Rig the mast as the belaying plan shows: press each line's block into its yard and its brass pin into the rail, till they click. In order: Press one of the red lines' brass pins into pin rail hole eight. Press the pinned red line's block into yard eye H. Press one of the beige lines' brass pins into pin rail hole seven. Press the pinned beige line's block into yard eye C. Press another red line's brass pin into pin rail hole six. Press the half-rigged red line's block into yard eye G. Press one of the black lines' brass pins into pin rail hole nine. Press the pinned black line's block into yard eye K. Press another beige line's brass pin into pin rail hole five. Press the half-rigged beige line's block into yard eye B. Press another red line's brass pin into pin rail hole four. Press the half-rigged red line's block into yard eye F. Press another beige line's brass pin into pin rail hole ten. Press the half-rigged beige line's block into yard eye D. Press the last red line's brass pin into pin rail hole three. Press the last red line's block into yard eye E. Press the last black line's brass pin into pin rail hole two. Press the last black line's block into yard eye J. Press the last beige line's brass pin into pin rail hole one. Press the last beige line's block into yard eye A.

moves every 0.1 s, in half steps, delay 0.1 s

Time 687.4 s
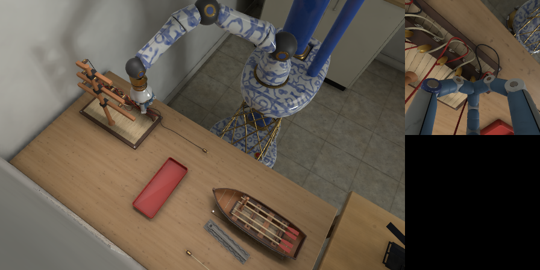C562 R451762424499600500592501460000t500496631i506505631m494505631e513670467

hold
hold
hold
R500530498t500520483i474484472m525484473
R500526498t500514488i480487480m519488481e494516506
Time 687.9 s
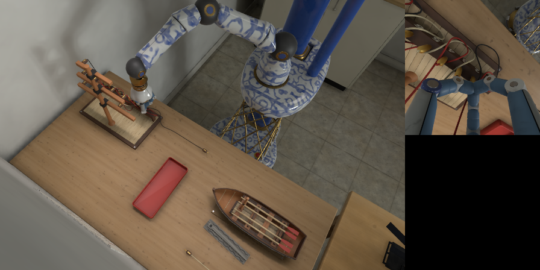C562 R451762424499600500592501460000t500496631i506505631m494505631e513670467

R502518498t500501497i494495494m505495494e495516510
R502506500t500491501i505502501m495502501e497510510
R500490500t500490502i506503502m493503502
R500472500t500491503
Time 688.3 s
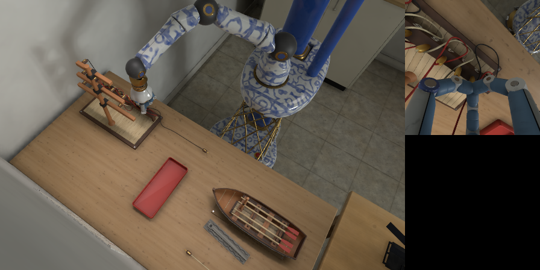C562 R451762424500600501592500460002t500491630i508504631m492504630e513672469

R504458504t500497502
R507454510m499501501
R516456525t500501500
R526460536
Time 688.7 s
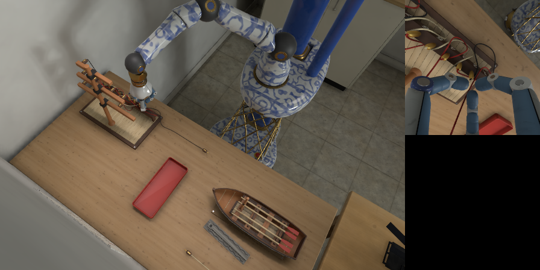C562 R452754425500600500592500460012t500485633i512507632m488507632e515666472

R541464545
R555468546
R570472535
R581476519e554438524
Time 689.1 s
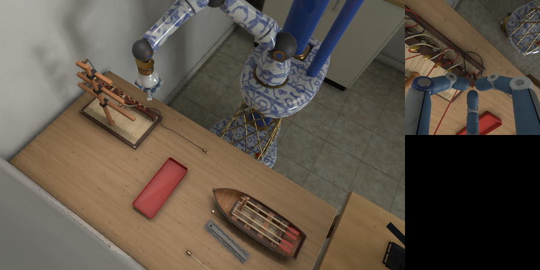C562 R462747434499600500592501460012t500486633i512507632m488507633e524655482

R592480498e555436510
R597482484
R593484480
R577488481
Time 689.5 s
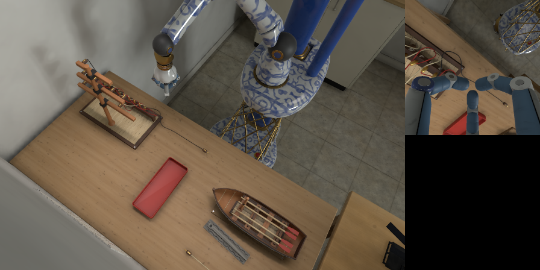C562 R481743434499600500592501460012t500486633i512507632m488507633e535642483

R557492484
R535494490
R518498495
hold
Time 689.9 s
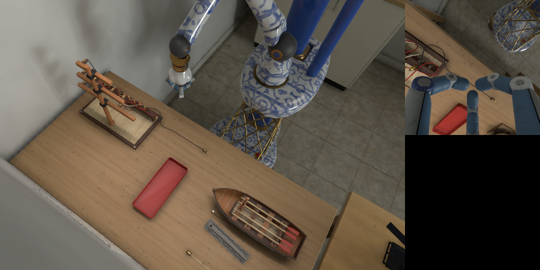C562 R492741431500600500592500460012t500486633i512507632m488507633e540638483

hold
hold
R500498500
R498488498498502502500
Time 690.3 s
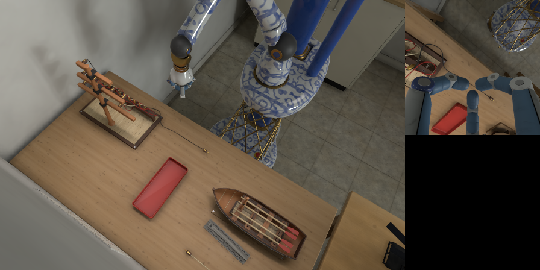C562 R492741431500600500592500460012t500486633i512507632m488507633e540638483

R493472492496504504500
R491454489492504507500
R487436483489506511500e533482514
R487416481487508513500e541478517
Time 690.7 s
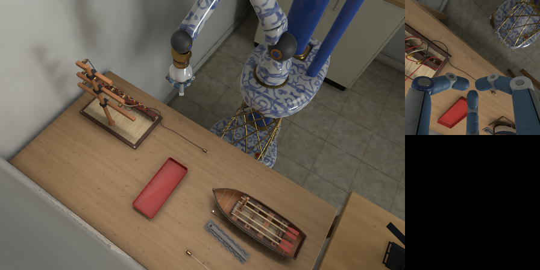C562 R490732428495600495590503457012t500486633i512507632m488507633e545635484

R491400479485508515500e551474517
R496384474483508517500e561470514
R504374470483508519500e567470510
R514370465483508519500e572468501
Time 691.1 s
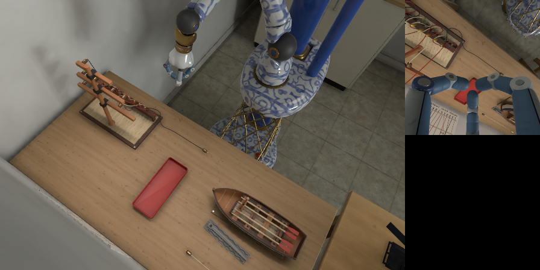C562 R489708423482597485587508451012t500486633i512507632m488507633e557629487

R523368458485506519500e576468493
R537374451487502519500e575470481
R548384441491500517500e576472471
R558402432493498513500e569474459
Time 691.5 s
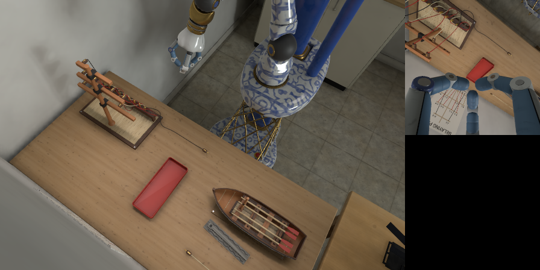C562 R495682413468592477584516447012t500486633i512507632m488507633e573623484

R565420424497496508500e563476452
R569444419498496504500e552480444
R569466415500494502500e542486441
R568488411502492498500e532490438
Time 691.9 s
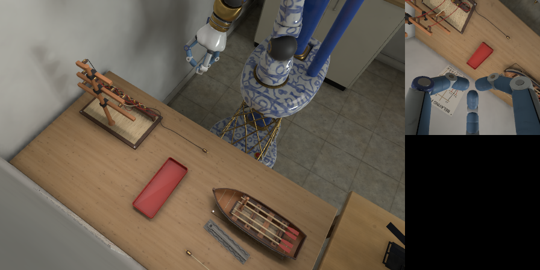C562 R509669396464590475584519449012t500486633i512507632m488507633e585618473

R565504416503492492500e522492436
R559516422503492488500e512496441
R553522428503492488500e503498448
R550526437501492486500e497500454
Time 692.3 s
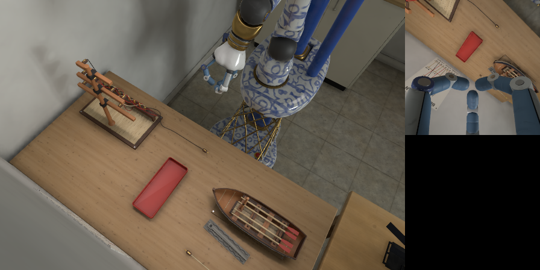C562 R520671381470592476587516454012t500486633i512507632m488507633e588617463

R543526447501492486500
R535526458501494486500
R528522466501496488500
R520514477499496490500
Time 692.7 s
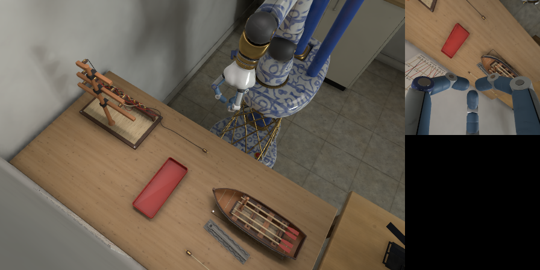C562 R530677370481595477591508458012t500486633i512507632m488507633e586618453

R515510485
hold
R502502498500500498500
hold
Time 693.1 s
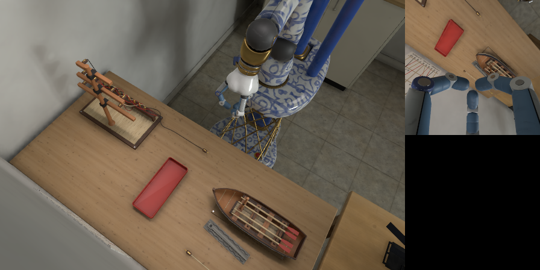C562 R532678368484596476591505459012t500486633i512507632m488507633e586618452

hold
hold
Rt500498502i503502502m498501502
Rt500483511i515509511m485508511
Rt500462516i536521517m464521517
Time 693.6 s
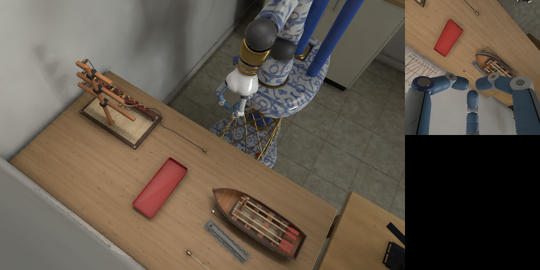C562 R532678368485596476591504459022t500481637i516509636m484509637e586618452

Rt500446511i546526512m454527512
Rt500454503i541523503m460523503
Rt500470497i527516497m473515497
hold
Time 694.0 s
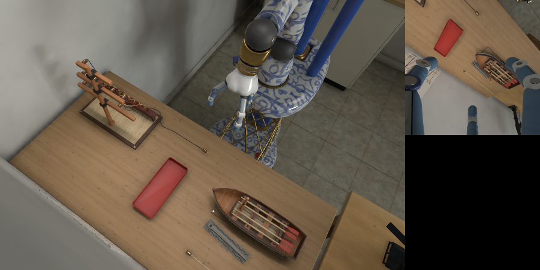C562 R532678368485596476591504459136t500423648i566538648m435538648e586618452

hold
Ri502501499
R500502502500504498500t500511500i496497499m504498499
R498508502498508496500t500515501i491494500m509495500
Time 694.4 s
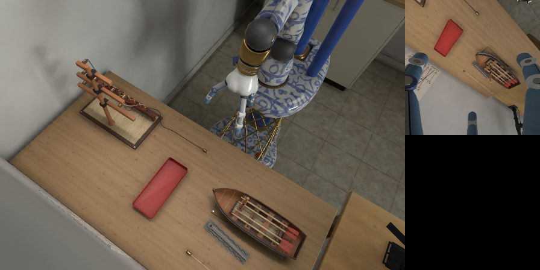C562 R532678368485596476591504458142t500421647i569540647m431540647e586618452

R494516504497518492500t500512500i490494500m509495500
R490526507495528486500t500507500i490494500m509495500
R489536509493538482500t500504500i490495500m509495500
R487544511493546478500t500504500i490495500m509495500
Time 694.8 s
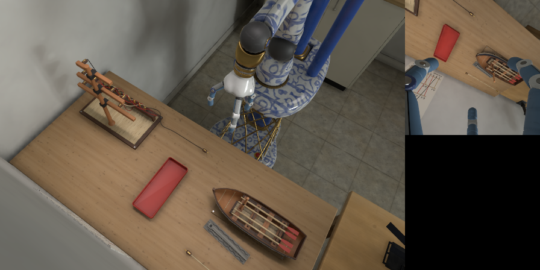C562 R530684369489596475581495442115t500435647i556532647m443533647e585618451

R487548513494552476500t500504500i490494500m509495500
R485552513494552474500t500506500i490494500m509495500
R485552513494552474500t500507500i490494500m509495500
R485552513496554474500t500508500i490494500m509495500
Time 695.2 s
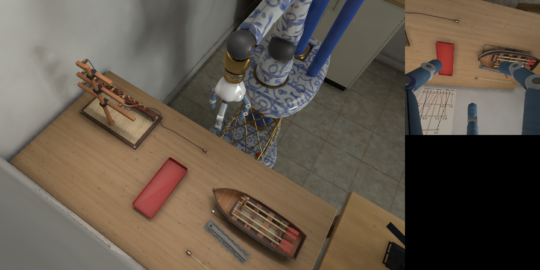C562 R528695372497596474551479417092t500442647i544525647m454527647e582618448

R485550513498554474500t500508500i490494500m510494500
R485550513498554474500t500508500i490494500m510494500
R485550511498552474500t500508500i489494500m511494500
R485552513500552474500t500510500i489494500m511494500
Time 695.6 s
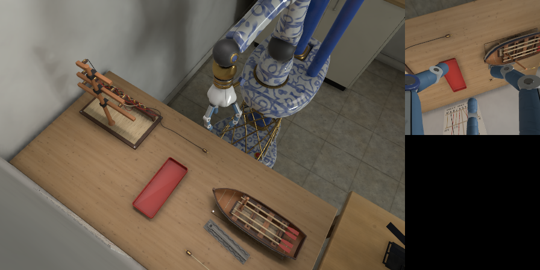C562 R525705375504596472511472405067t500452647i532518647m465520647e579620444

R485552513502552472500t500512499i489494499m511493499
R485550513504552472500t500513499i490494499m512493499
R485552513504554474500t500513500i495497500m510494500
R485552513506552474500t500512500i496498500m505498500
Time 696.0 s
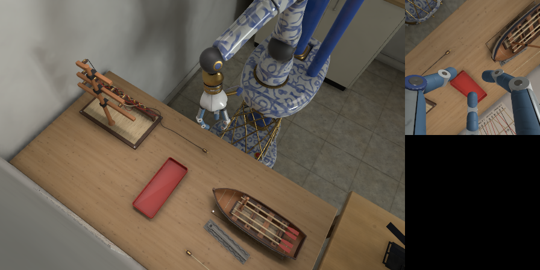C562 R522716377513595472468477408038t500468647i520512646m479512647e573622439

R485550513506550474500t500511500m503498500
R485550513508552473500t500508497i487493495m512493495
R485552511508552471500t500501500i499499500m501499500
R485552513510550471500t500503499i497498499m504498498
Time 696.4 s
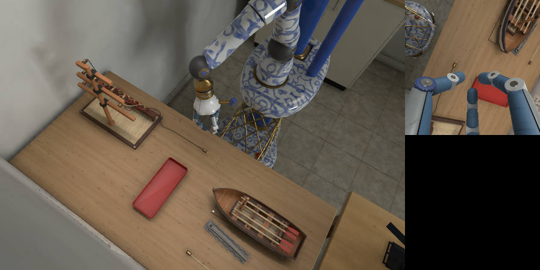C562 R519727380521593471433492426019t500478645i513508644m487508645e566626432

R485550513510550473500t500512496i489493494m512493493
R485550513512550473500t500499501i503501501m497502501
R487552513514550473500t500497502i507504503m493504503
R485552511514550471500
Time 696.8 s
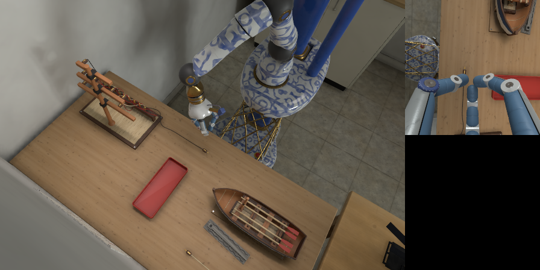C562 R516738383529591470411513456018t500480646i514508645m486508645e558632426

R485552513516550471500
R485552513516550471500e464540466
R487552513518548473500
R485552513520548473500
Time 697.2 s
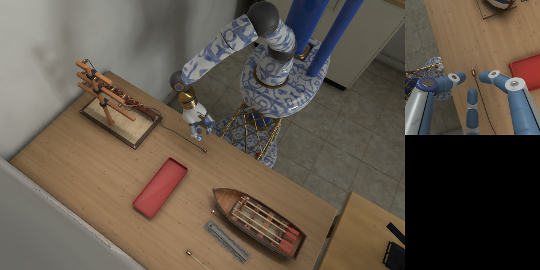C562 R513749385536588469407536493026t500479646i518510647m482510646e550640419

R485552513520548473500
R485550511520546473500
R487548511520542473500
R489542511518538477500
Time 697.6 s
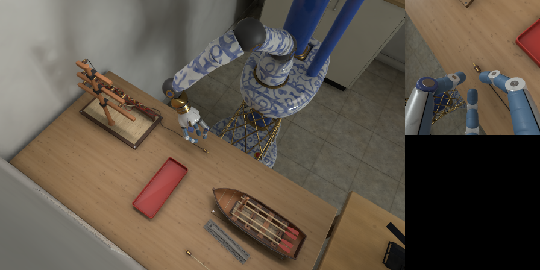C562 R510760388544584469420552529026t500479646i518510647m482510646e542651414

R491532509513530483500
R494522506509520489500
R496512504506510494500
hold
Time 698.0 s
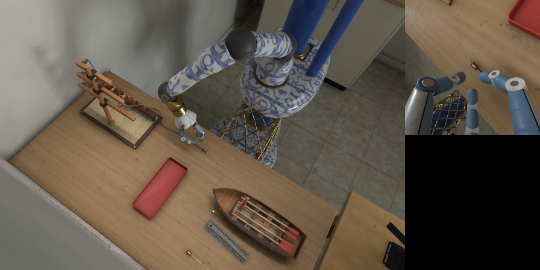C562 R509765389547583469431556546026t500479646i518510647m482510646e538656413

hold
R500500500500500500500
hold
hold
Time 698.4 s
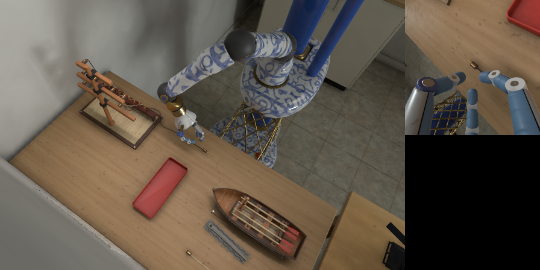C562 R509765389547582469432557546026t500479646i518510647m482510646e538656413

R506508496
R514520493500502500500
R523538486500504500500
R529548484500506502500
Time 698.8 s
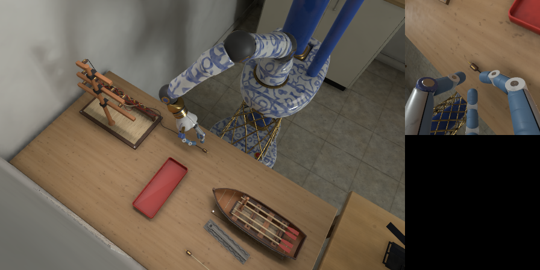C562 R512770387547582468432557547026t500479646i518510647m482510646e537658411

R529548482
R527542484500502500500
R521532487
R513524491
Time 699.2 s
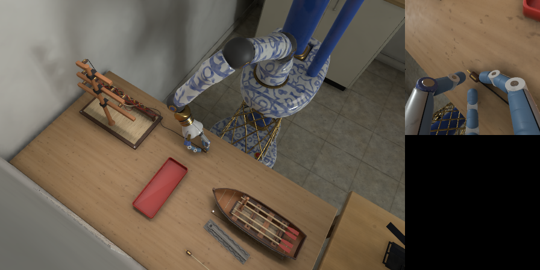C562 R517779384546582467433557548026t500479646i518511647m482510646e537662409

R506516496
R502510498
hold
Rm499502501
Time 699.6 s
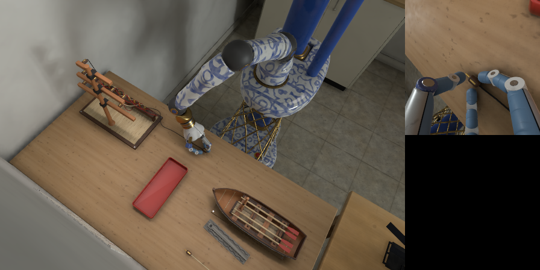C562 R518780384546583467433556548024t500479646i518508646m482508646e537663408

Ri501503501m499503501
Rm499504502
R502506500t500503500i499502501m501502501
R502508500t500505500i497500501m503500501
R502510498t500505500m503500501
Rt500505500i497501501m503501501
Rt500505500i497501501m503501501
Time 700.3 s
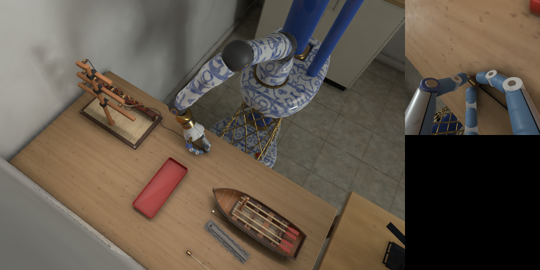C562 R518781384546583467433556548015t500484646i514505645m485505645e537663408

R502506500t500505500i497501501m503502501
Rt500503500i502504501m499504501e502506494
Rt500505497i494500498m506500498
Rt500507496i491498496m509498496
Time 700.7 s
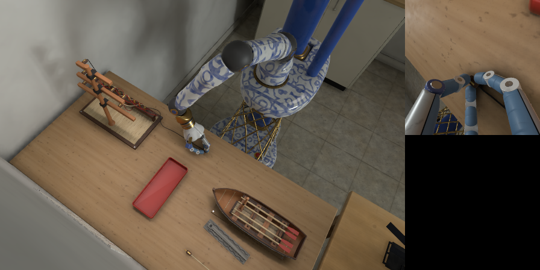C562 R518781384546582467433557548011t500487647i513504645m487504645e537663408

Rt500504497i494500498m506500498
Ri494500498
R500502500m506500498
R500496500t500503499i492500498m507500498
R500488500t500504499i491499497m508499497
